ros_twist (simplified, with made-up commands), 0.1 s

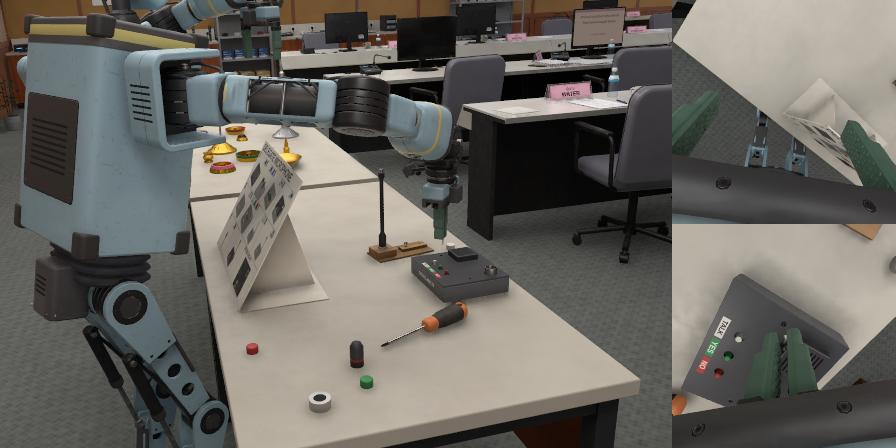R 480 -503 94, 0 0 -100, 96 30 0, 8. L 481 90 464, 0 0 -100, 0 -100 0, 110. Base. Camera -655 -1349 608, 65 68 -33, 71 -70 -4

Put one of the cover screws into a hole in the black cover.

right_twist: {linear: {x: -0.004, y: 0.010, z: -0.054}, angular: {x: -0.08, y: -0.03, z: 0.00}}
right_gripper: {position: 0.000}
left_twist: {linear: {x: 0.000, y: 0.000, z: 0.000}, angular: {x: 0.00, y: 0.00, z: 0.00}}
left_gripper: {position: 0.110}
cmd_vel: {linear: {x: 0.000, y: 0.000}, angular: {z: 0.00}}
